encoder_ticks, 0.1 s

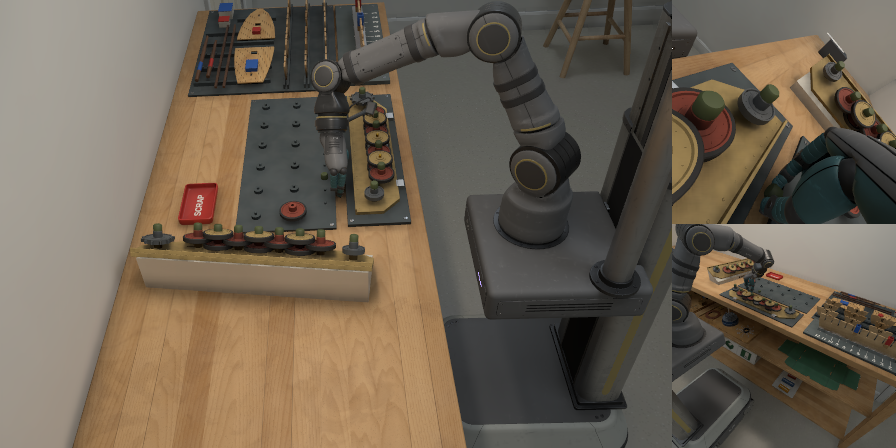R joints 42 23 29 97 26 73 -113, 447 -23 833, 0 0 -100, 3 100 0, 4, tips 13 27 105, 13 50 105, 5 37 58. Torso joints 383. Base. Camera 427 983 1673, 2 -73 -68, -100 0 -4
2522,2315,2375,3148,2345,2878,765,4,13,27,105,13,50,105,5,37,58,383,0,0,2048

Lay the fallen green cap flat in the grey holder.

2523,2303,2377,3139,2348,2895,774,0,13,32,103,13,45,104,5,37,57,383,0,0,2048
